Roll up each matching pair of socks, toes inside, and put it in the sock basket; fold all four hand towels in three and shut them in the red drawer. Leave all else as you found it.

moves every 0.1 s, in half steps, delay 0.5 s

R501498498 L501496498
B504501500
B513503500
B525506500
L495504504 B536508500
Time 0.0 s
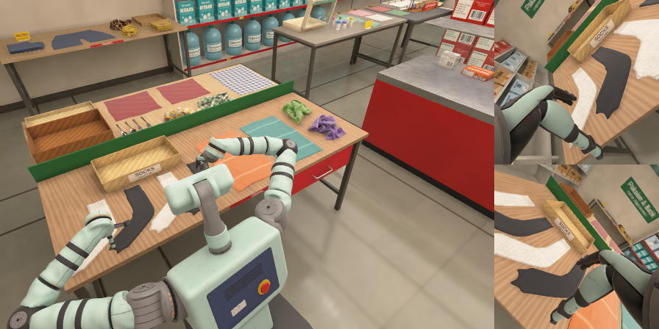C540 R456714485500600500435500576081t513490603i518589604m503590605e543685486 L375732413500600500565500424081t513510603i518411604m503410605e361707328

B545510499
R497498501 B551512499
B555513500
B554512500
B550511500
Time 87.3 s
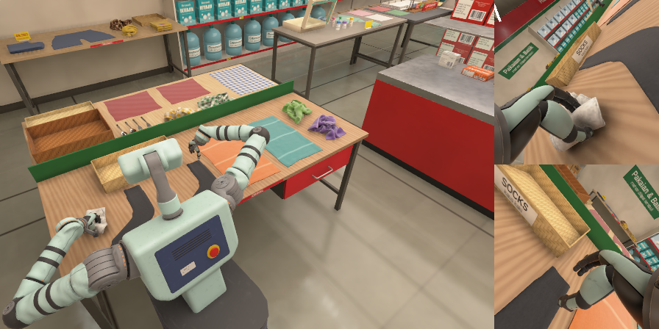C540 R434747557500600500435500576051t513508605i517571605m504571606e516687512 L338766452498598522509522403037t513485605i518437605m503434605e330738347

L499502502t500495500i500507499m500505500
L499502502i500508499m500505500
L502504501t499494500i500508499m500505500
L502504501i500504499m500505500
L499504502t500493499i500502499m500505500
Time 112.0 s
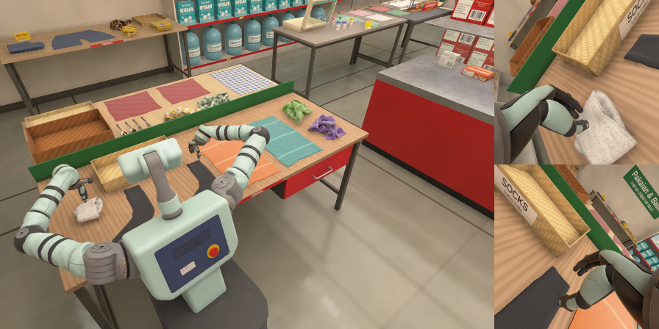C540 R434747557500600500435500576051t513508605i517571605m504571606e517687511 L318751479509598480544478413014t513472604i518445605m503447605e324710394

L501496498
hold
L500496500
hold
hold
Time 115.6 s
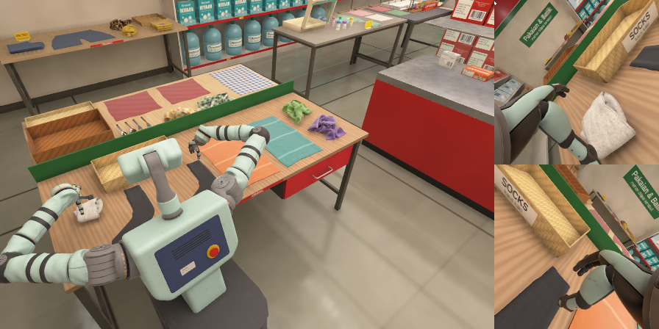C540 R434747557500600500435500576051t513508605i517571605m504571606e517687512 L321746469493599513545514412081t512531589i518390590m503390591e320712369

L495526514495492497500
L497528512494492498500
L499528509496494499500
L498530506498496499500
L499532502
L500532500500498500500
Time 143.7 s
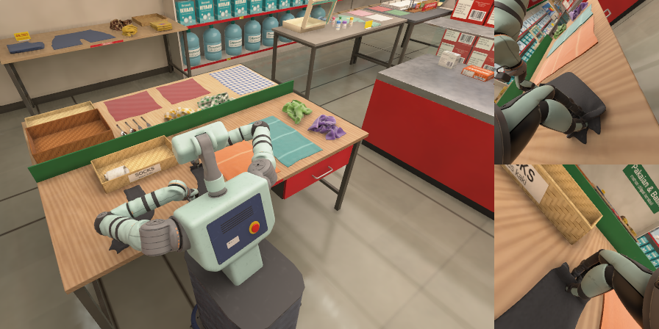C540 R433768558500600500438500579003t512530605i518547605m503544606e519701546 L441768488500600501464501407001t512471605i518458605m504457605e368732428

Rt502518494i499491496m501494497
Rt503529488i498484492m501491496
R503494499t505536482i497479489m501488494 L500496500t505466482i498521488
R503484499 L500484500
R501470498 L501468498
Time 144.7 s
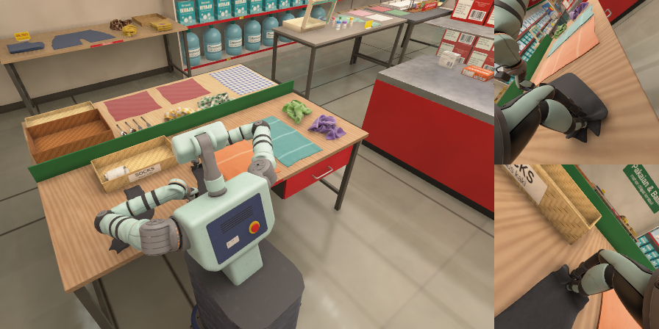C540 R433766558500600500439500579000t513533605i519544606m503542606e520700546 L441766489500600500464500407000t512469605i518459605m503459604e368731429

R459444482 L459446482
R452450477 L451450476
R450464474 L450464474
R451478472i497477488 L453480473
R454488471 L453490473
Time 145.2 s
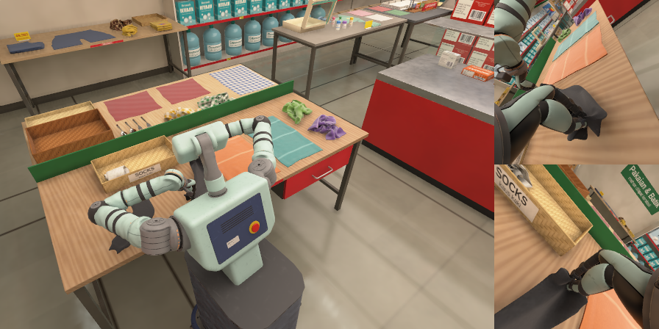C540 R431751557500600500439500579000t513533605i518544606m503542606e520693545 L438751488500600501464501407000t512469605i518459605m503459604e366719431

R453494470 L454496471
R452498467 L453498466
R451498465 L450498464e489502427
R451500462 L450500464
R449500461 L448502462
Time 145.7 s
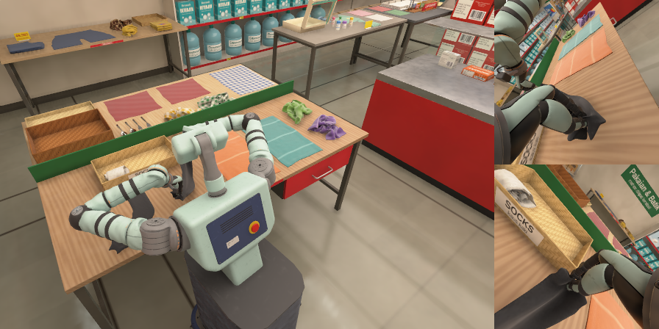C540 R418742550500600500439500579000t513533605i518544606m503542606e508688543 L425742481500600501464501407000t512469605i518459605m503459604e358710417

R446500461 L448500462
R448500460 L449500461
R452500460 L449502461
R452500460 L450502459
R454502461 L454502461
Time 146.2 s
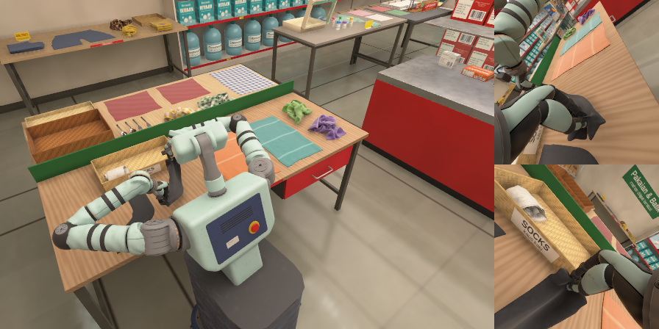C540 R404742541500600500439500579000t513533605i518544606m503542606e493688540 L411742472500600501464501407000t512469605i518459605m503459604e354709397

R456504461 L455504463
R459508460 L458508462
R459514460 L460514459
R462520460 L460520459
R465526459e457532464 L462526460
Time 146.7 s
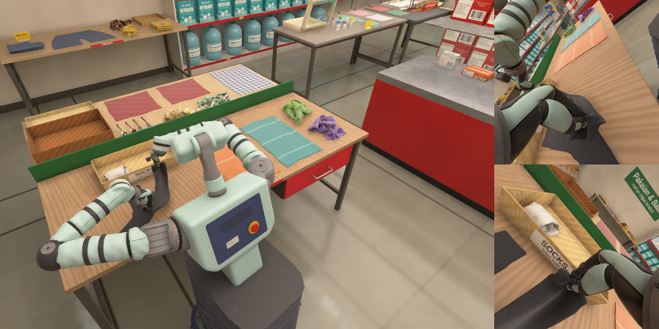C540 R389743530500600500439500579000t513533605i518544606m503542606e477689532 L397743461500600501464501407000t512469605i518459605m503459604e357702374

R465532462e456536461 L464532461
R466534465e460536459 L467534463
R468534469 L468534466499500502500
R471538471 L470538470
R476542474 L474540475
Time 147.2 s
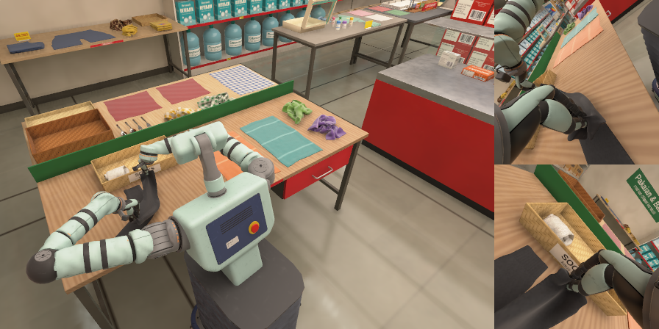C540 R377747519500600500439500579000t513533605i518544606m503542606e465692522 L385748450500600501464501407000t512469605i518459605m503459604e364691358

R479540478e473528458 L477540477
R484532484e477520463 L483534482
R491524489 L489524488
R497514493 L496512492
L499502497
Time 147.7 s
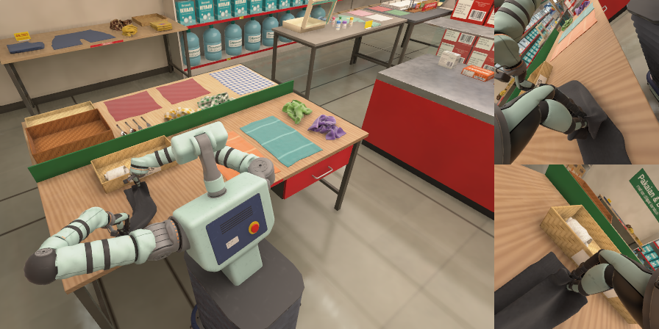C540 R368758510501600500439500579000t513533605i518544606m503542606e455701511 L375759441500600500464501407000t512469605i518459605m503459604e369683354

hold
hold
hold
hold
L504498501
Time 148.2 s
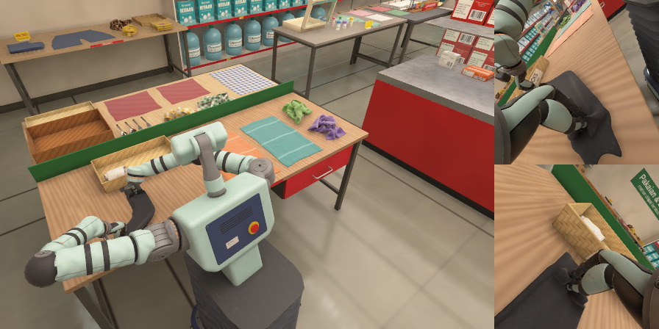C540 R364766507500600500439500579000t513533605i518544606m503542606e451706504 L371766437500600500464500407000t512469605i518459605m503459604e369686354

R504498501
hold
R504496501 L503496499
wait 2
R504498501t504529485i497481490m501491495 Lt505470486i498518491m501507496
R503500499t502515493i499492495m501499497 L502498497t503484494i499506497m500499499
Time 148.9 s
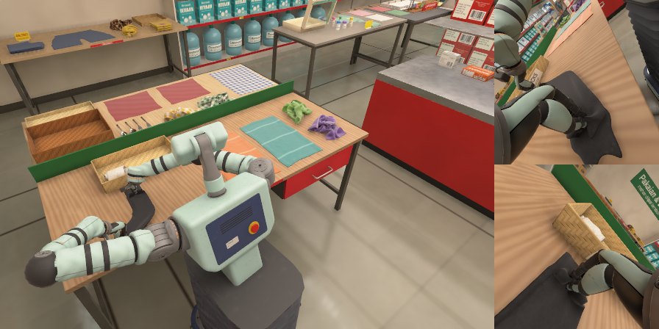C540 R364766507500600500439500579000t513533605i518544606m503542606e451706504 L371766437500600500464500407000t512469605i518459605m503459604e369686354

R502502501t500499499i499506500m501507500 L502500497t501499499i500492501m500492501
R502502501t500493500i499507500m501509500 L502502497t501504500i500490500m500490501
Rt500492500i499507499m501509500 L502502497t501505500i500490500m500490501
Rt500492500i499506499 Lt501506500i500492499m500494500
Rt500494500m500502500 Lt500503500i500493499
Ri500501500
Rt500501500i500501500m500501500
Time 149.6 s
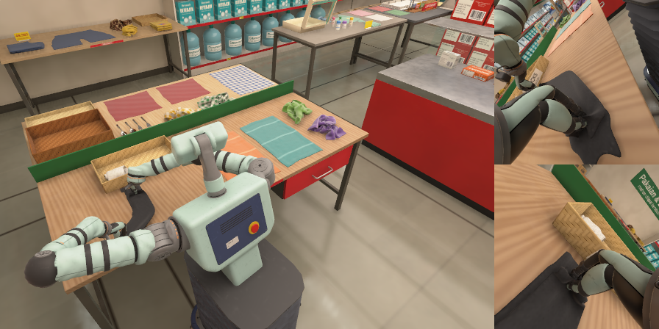C540 R364767507500600500439500579000t513534604i519546606m503545605e451706504 L371767437500600500464500407000t512468605i517456606m503456605e369686354

Rt501508498i500497499m500499499 Lt500495499i500501500m500501500
Rt501515496i500493498m500497499 Lt501488497i500506499m500503499
Rt502520493i500489497m500494498 Lt502481493i500512497m500505498
Ri500491497 Lt502482493i500512497m500505498
Rt501508497i500496498m500499499 L502496497t501492496i500505498m500501499
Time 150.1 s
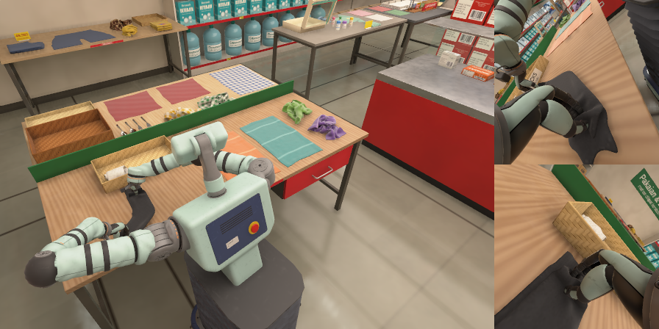C540 R364767507500600500439500579015t513525604i517553605m503552605e451707503 L371767437500600500464500407014t513473604i517445604m503448605e369686353

R501498503t500494501i500505501m500508501 L502496494t500507501i500495501m500492501
R499498504t499480503i500515502m500515502 L500496493t499522503i500485502m500485502
R501496506t499476503i500518502m500515502 L499496494t499526503i500483502m500483502
R501496506t499475502m500512501 L499498494i500486501
R501496506t500481500i500509500m500508500 L500498493i500491500m500493500
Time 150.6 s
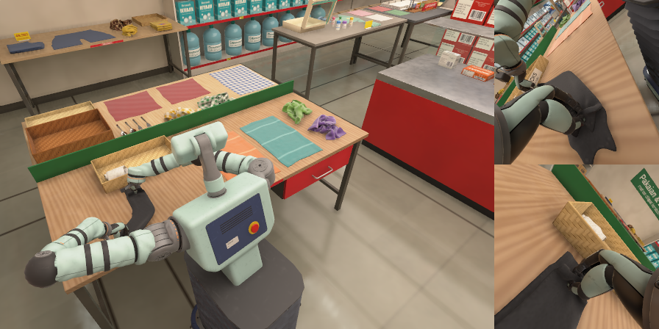C540 R364767507500600500439500579001t514536602i518549604m503549604e451706503 L371767437500600500464500407000t513463601i518451603m503451604e369686353

R499498504t500486498i500505499 L500496493m500496500
R499498504i500504499 L500498493i500496500m500497500
R499496504t500496499i500501500 L500498493
R499496504t500508500i500495500m500498499 L500496493
R499498504t501521499i500487499m500494499 L500496493i499500500
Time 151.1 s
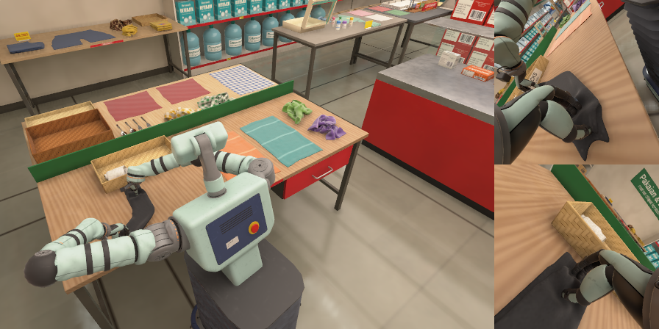C540 R363767508500600500439500579037t513516605i518565606m503564606e450707503 L371767435500600500464500407037t512485604i518435605m503435605e369684353

R501496506t502533495i499481497m500490498 L500498493i499501500
R502496504t502530494i499482496m500489498 L499498494i500502500m500501500
Rt501516497i500490498m500491499 Li500503500
Rt500502500i500497500m500494500 Lm500502500
Rt499495503i500500502m500496501 Li500503500
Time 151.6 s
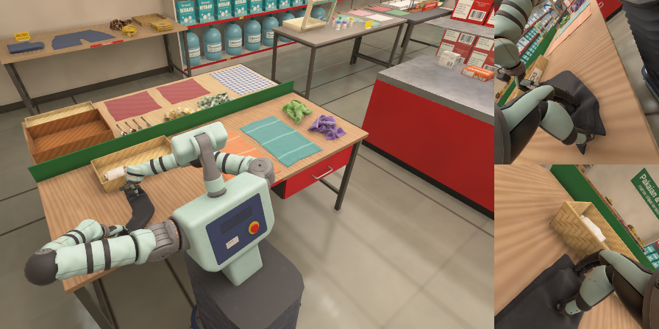C540 R362767510500600500439500579053t513504604i518569605m503568605e450708501 L370767434500600500464500407047t512489604i518429605m503431605e370683353

Rt499494502i500501501
Rt499494502i500501501 Lm500502500
Rm500499501 Li501502500
Rt499496502
Rt499496502i500501501
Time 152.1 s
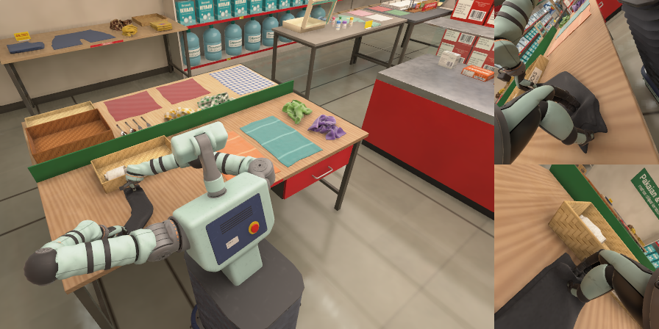C540 R361767511500600500439500579006t514534600i517550603m503555603e450708501 L370767433500600500464500407046t512489604i517431605m503431605e371682353

Li500501500
Rm500499500
Lm501500500
R502496501t500494501i501506501m500505501 L504496498
R501494503t500487501i501514501m500514501 L503494499i499500500
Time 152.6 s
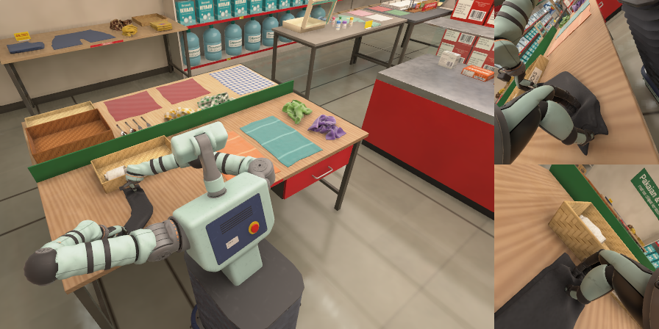C540 R361767511500600500439500579012t513527603i517551604m503553605e450708501 L370767433500600500464500407044t512489604i518433605m503433605e371682353

R502494504t500484500i500517500m500515500 Lm500499500
R501494506t500485500i500513500m500514500 L501494498i500499500
R501494506t500489499
R502494504t500495499i500503500
Rt500499500
Rt500501500
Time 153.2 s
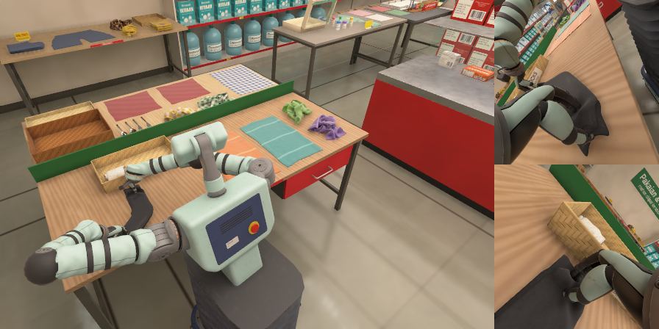C540 R361767511500600500439500579030t513518605i518560606m503560606e449708500 L370767433500600500464500407043t512489604i518433605m504433605e371682353

Rt500502500 L503496499
hold
Rt500501500
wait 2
R506494499
hold
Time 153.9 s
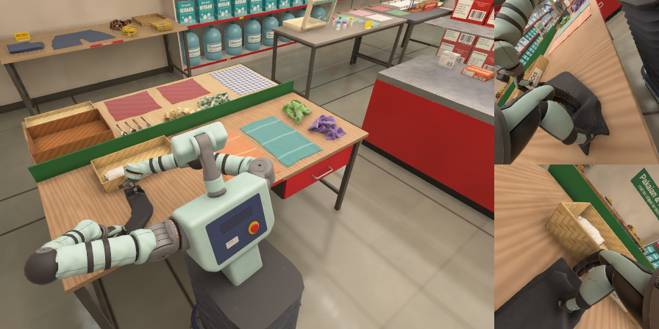C540 R360766512500600500439500579051t513507604i518571606m503570606e449708499 L370767433500600500464500407044t512489604i518433605m504432605e371681353

R506496499
hold
Rt500499500i500501500m500501500
R506484499t500495500i500505500m500505500 L501492498
R506466499 L499486494
R507452500500502500500 L500482493
R511444502 L501482491
R521444505500502500500 L500488493
R533450512500506500500 L501494496
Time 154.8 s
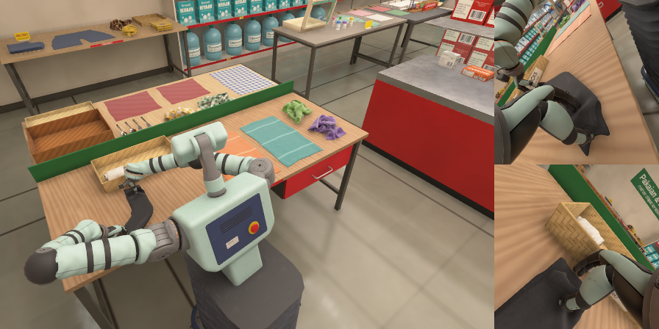C540 R360766512500600500439500579051t513508604i518571606m503571606e449708500 L370767433500600500464500407044t512489604i518433605m504432605e371681353

R548456523500506500500
R563458528500506500500 L502496497
R576460534498508499500e554468566
R587464539498508499500 L502496497
R593470544498506499500
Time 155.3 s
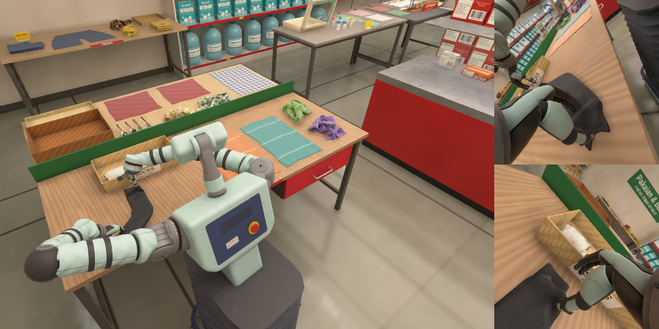C540 R363753513500600500440499580060t512503604i518575606m503575606e451700504 L369764431500600500464500407044t512489604i518433605m504432605e373677352

R597472546499506497500
R598474547499508497500 L502496497
R598478547499508497500
R593484544499508497500 L501496498
R587486542498508499500
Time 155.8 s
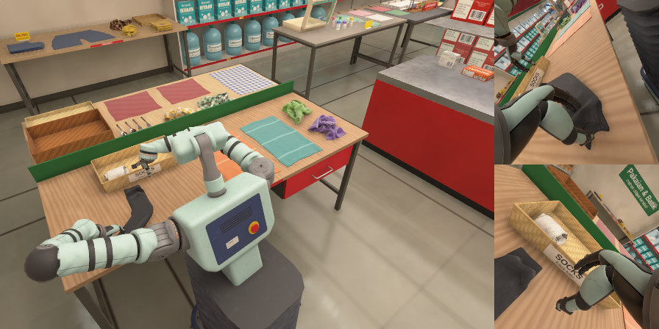C540 R382743523499600501445499584060t513503604i518575606m503575606e465689522 L369764431500600500464500407044t512489604i518433605m504432605e373677352

R583488542498512499500
R580488539499516497500e564500519
R580488539499516497500e566498516
R580492539499516497500
R580492539500518500500
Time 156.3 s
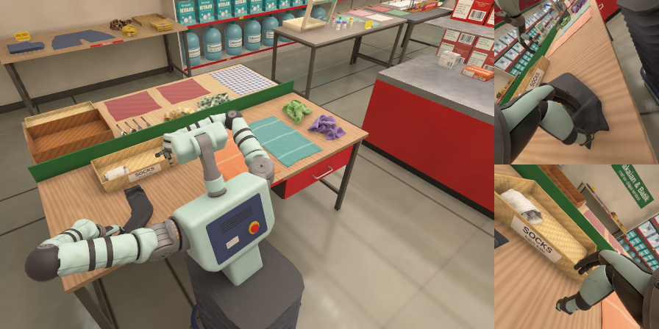C540 R407738535499600501451499587060t513503604i518575606m503575606e488681536 L369763431500600500464500407044t512489604i518433605m504432605e373677352

R581490541500518500500 L501496498
R581492541499518497500
R580492539499516497500
R578492538500516500500
R580492539500516500500
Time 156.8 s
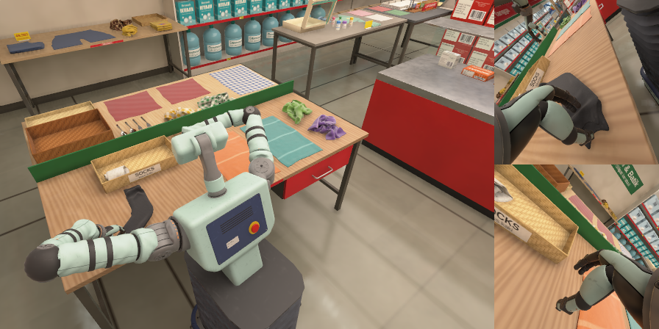C540 R428736546500600500464500593060t513503604i518575606m503575606e508679541 L369764431500600500464500407044t512489604i518433605m504432605e373677352

R580492539501518498500
R580494539501518498500
R580494539498516499500
R580494539498516499500
R578494541501516498500
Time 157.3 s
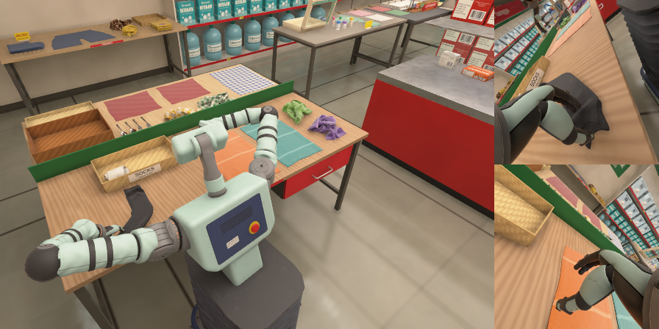C540 R450734558499600500479500598060t513503604i518575606m503575606e527678541 L369764431500600500464500407044t512489604i518433605m504432605e373677352

R578494541501516498500
R576496537500516500500
R570496533500514500500
R556496528501512498500 L502498497
R540498520501510498500
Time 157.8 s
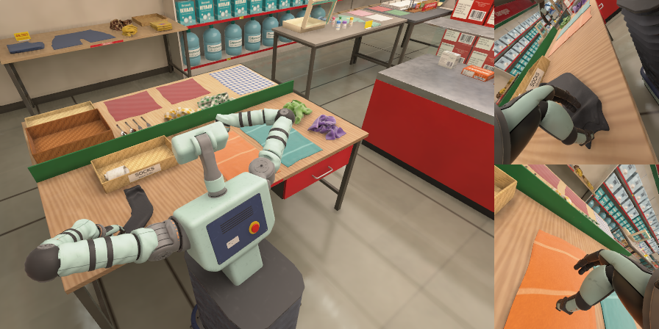C540 R471733569500600500495500600060t513503604i518575606m503575606e546679536 L369764431500600500464500407044t512489604i518433605m504432605e373677352

R524498511 L499498497
hold
hold
hold
hold
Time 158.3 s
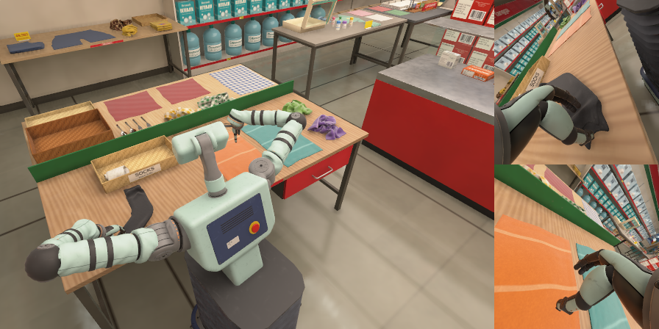C540 R489733579500600500508500600060t513503604i518575606m503575606e558681530 L369764431500600500464500407044t512489604i518433605m504432605e373677352

hold
R497496498 L501498496
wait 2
R501498498
L501498498
L501502498
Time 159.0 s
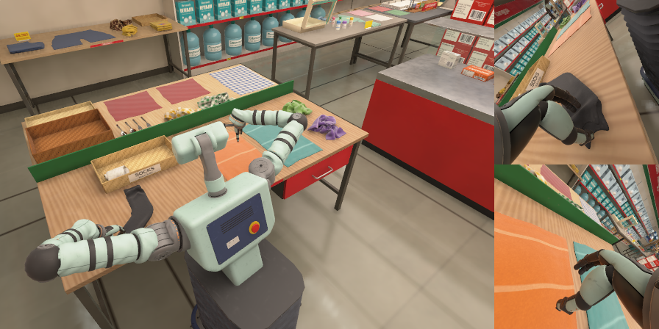C540 R491733580500600500509500600060t513503604i518575606m503575606e559681530 L369764431500600500464500407044t512489604i518433605m504432605e373677352

L501508498501500498500
L503510499503500499500
L503510499503500499500
L503512499503500499500
L501512498503500499500
L501510498
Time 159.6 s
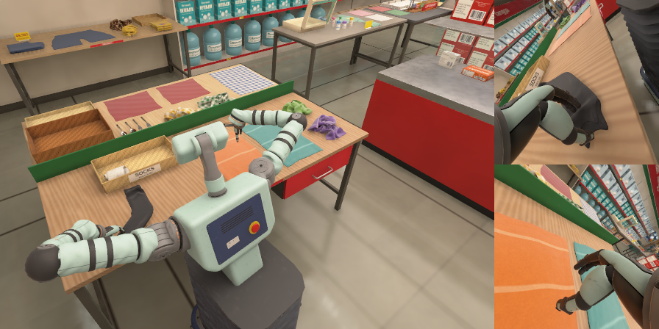C540 R490733580500600500509500600060t513503604i518575606m503575606e559681530 L369764431500600500464500407044t512489604i518433605m504432605e373678352

L501508498
Lm499498501
L499504497i500497501
hold
L499504494m500497501
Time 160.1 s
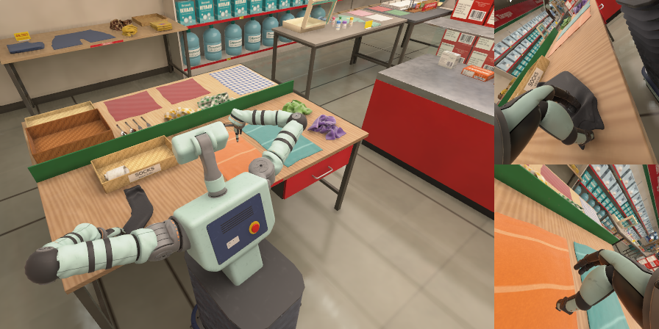C540 R490733580500600500509500600060t513503604i518575606m503575606e559681530 L369768431501600503464503407043t512489604i518433605m504433605e371681352

L499504494i500495500
Lm500497501
Lm500497501
Lt500499500i500497500
L499502497t500495500i500504501m500504501
L501502498
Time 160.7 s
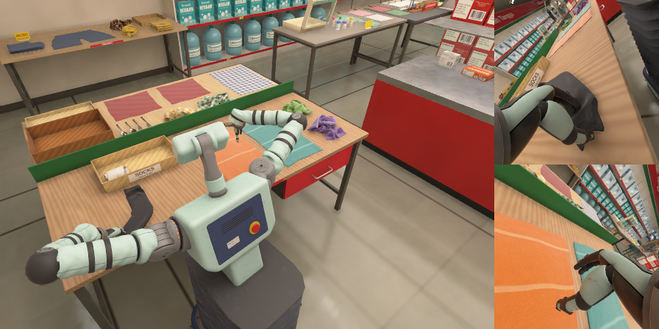C540 R490733580500600500509500600060t513503604i518575606m503575606e558681530 L369768431501600503464504407043t512489604i518435605m503434605e371681352

L502502501t500495500i500505500m500504500
Lt500496500i500505500m500505500
L501502498t500496500i500506500m500505500
L501502498500500500500t500496500i500505500
L501502498t500496500i500505500m500504500
L501502498t500496500i500506500m500505500
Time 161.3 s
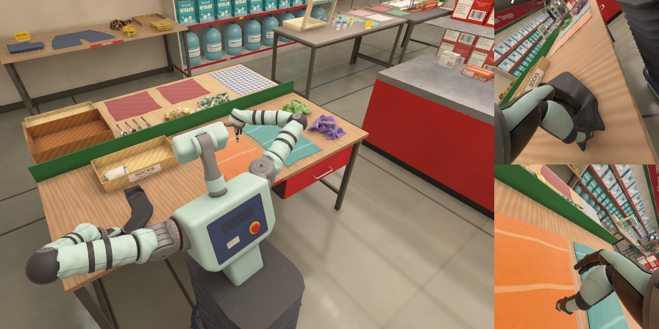C540 R491733580500600500509500600060t513503604i518575606m503575606e559681530 L370768432501600503464504407037t512485604i518436606m504436605e371681353

L501502498t500496500
L502502501t500496500i500506500m500504500
L502504501t500496500i500507500m500505500
L501504498t500496500i500506500
L501504498t500496500i500506500m500504501
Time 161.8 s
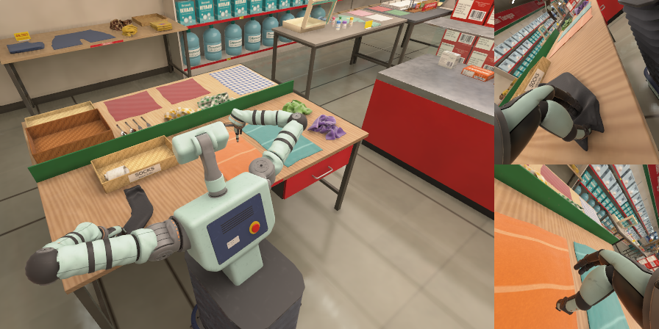C540 R491733580500600500509500600060t513503604i518575606m503575606e559681530 L370768433501600504464504407026t513480604i518441605m504442605e371682353

L501504498t500496500i500501499m500504500
L501504498t500495500m500505500
L501502498t500495500m500505500
L501502498t500495500m500505500
L502502501t500494500m500505500
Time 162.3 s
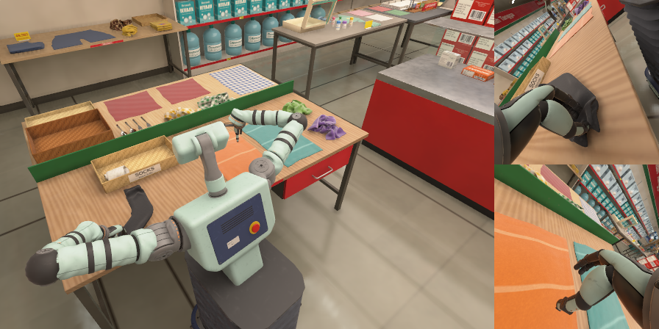C540 R491733580500600500509500600060t513503604i518575606m503575606e559681530 L370767434501600504464504407015t513475604i518448606m504448605e370683353

Lt500494500i500498501m500499500
Lt501494500
Lt501493499m500498500
Lt501492499
Lt501490497i500504499m500502500
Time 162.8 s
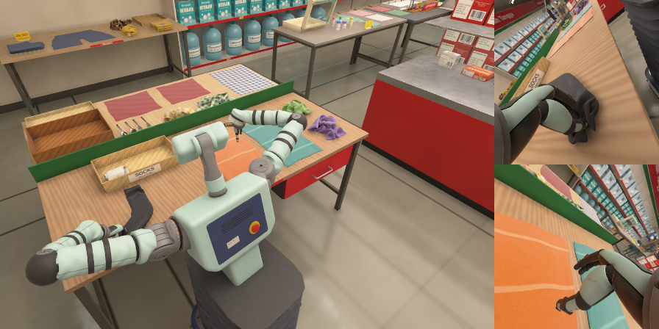C540 R490733580500600500509500600060t513503604i518575606m503575606e559681530 L371768435501600503464504407005t512470605i518450605m504454605e370684353

Lt503479491i499512496m500506498
Lt505469483i499519492m500510496
Lt505468481i499519491m501511495
Lm501510495
hold
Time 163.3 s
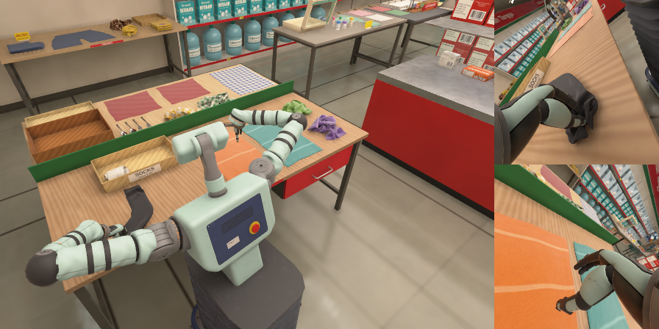C540 R490733580500600500509500600060t513503604i518575606m503575606e559681530 L371768435501600503464504407001t512465605i518449605m504453605e369684353

hold
L502498497494500501500
L503492499491500503500
L502486501488500504500
L503480502484500506500
L504478505480500508500
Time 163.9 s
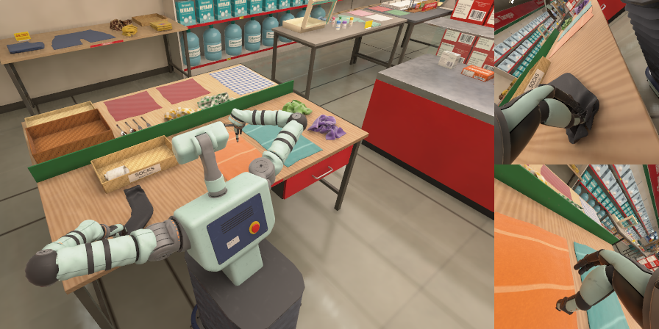C540 R490733580500600500509500600060t513503604i518575606m503575606e559681530 L371768436501600503464504407000t513463605i518452605m504454605e369684353

L504478508480500508500
L503480509479500510500
L505484511477500509500
L507486512477500509500
L507486514479500510500
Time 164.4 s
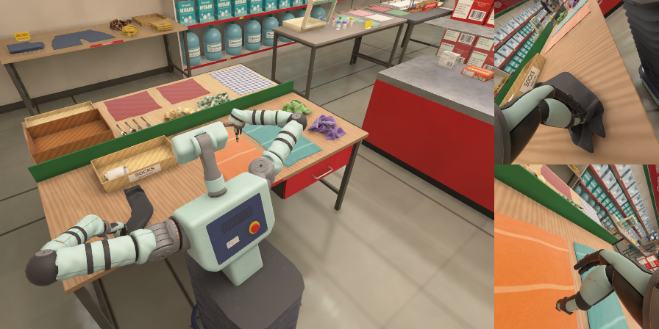C540 R490733580500600500509500600060t513503604i518575606m503575606e559681530 L371765436498600494464494407000t513463605i518452605m504454605e369685354

L509488516479500510500
L509492516477500509500
L508494517477500509500
L508496517477500509500
L510500517479500510500
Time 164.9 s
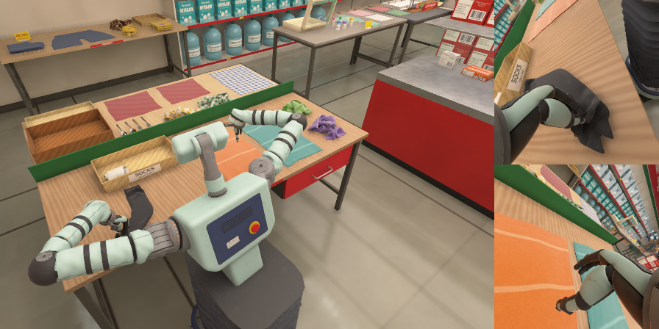C540 R490733580500600500509500600060t513503604i518575606m503575606e559681530 L372761438490596473466472410000t513463605i518452605m504454605e363695359

L509502516479500510500
L509504516479500510500
L508508517480500508500
L507514514481500507500
L507516512484500506500
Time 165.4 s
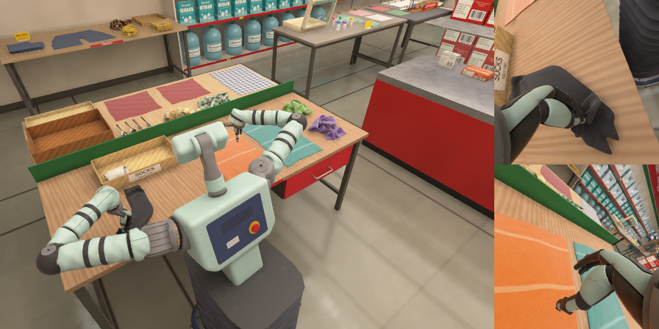C540 R490733580500600500509500600060t513503604i518575606m503575606e559681530 L373759443483587454469451419000t513463605i518452604m504454605e357704373

L504514508489500505500
L505512503493500503500
hold
L501500498
hold
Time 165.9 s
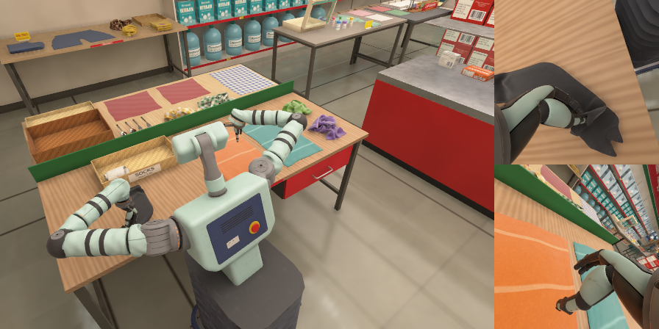C540 R490733580500600500509500600060t513503604i518575606m503575606e559681530 L375762447477574437474433431000t513463605i519452604m504455605e354708390

hold
L500498500t504469482
L502496501503500499500t503479489i498512495m500505497
L503496502t501499497i499500499m500496499
L502496501503500499500t500513500i499492501m500490501
L501496503504500498500t500516500i500491501m500489501
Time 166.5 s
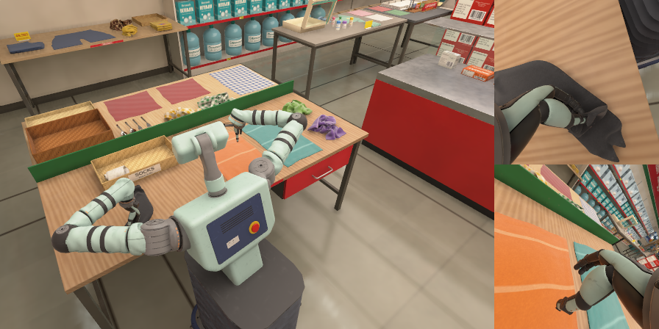C540 R490733580500600500509500600060t513503604i518575606m503575606e559681530 L376764448475570433475429435000t513463605i519452604m504455605e354710395

L501496503504500498500t500517500i500491501m500491501
L502496501503500499500t500508500i500496500m500496500
L502496501503500499500t500502500i500499500
hold
Li500501500
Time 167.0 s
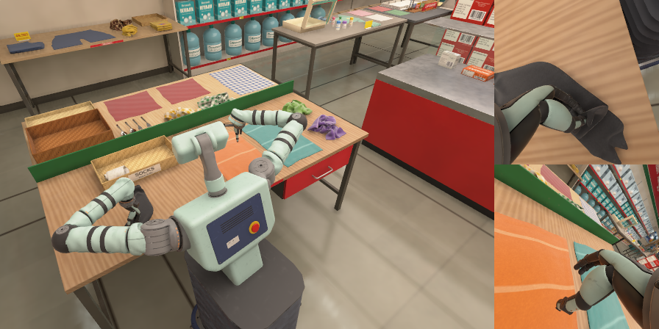C540 R490733580500600500509500600060t513503604i518575606m503575606e559681530 L376764449475571434475430433006t513468604i517449605m504449605e354710395

L501498498
hold
L503498499t500503500i500497500m499496500
L504496505506500499500t500508500i500492500m499490500
L505492511511500498500m499489500
L507490514516500494500t500505500m500490500
L507486514520500492500
